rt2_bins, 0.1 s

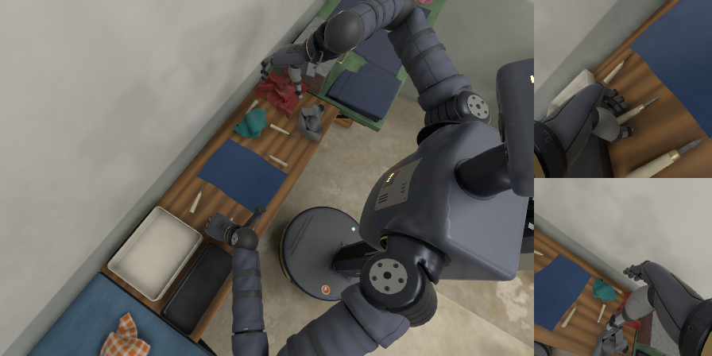R 498 -105 364, 0 0 -100, 100 0 0, 96, tips 15 -12 123, 21 106 124, 4 106 125, -13 107 122, -28 104 102. L 472 260 15, 0 -1 -100, -100 5 0, 36, tips 15 -21 124, 21 -72 125, 4 -72 125, -12 -73 122, -27 -75 109. Base. Camera 311 347 876, 14 -35 -92, -85 -52 7

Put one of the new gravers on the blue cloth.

0 128 128 128 128 128 128 0 128 128 128 128 128 128 128 128 128 128 128 128 128 128 128 128 128 128 128 128 128 187 128 128 128 128 128 128 128 128 128 128 128 128 128 128 128 128 128 128
